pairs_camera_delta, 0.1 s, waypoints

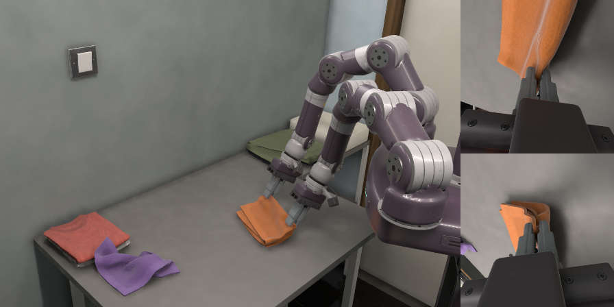R 132 140 1639, -48 85 19, 79 33 52, 8. L 191 212 1496, -49 85 20, 78 32 54, 8. Base. Camera 1667, 2 -90 -43

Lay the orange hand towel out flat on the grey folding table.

R: position x=+18 y=+9 z=+12 rotation rx=-0.6 ry=-0.9 rz=+1.9 grip=-1 | L: position x=+13 y=+9 z=+13 rotation rx=+0.6 ry=+0.6 rz=-1.0 grip=-3 | base forward=+0 left=-1 turn_left=+0.1
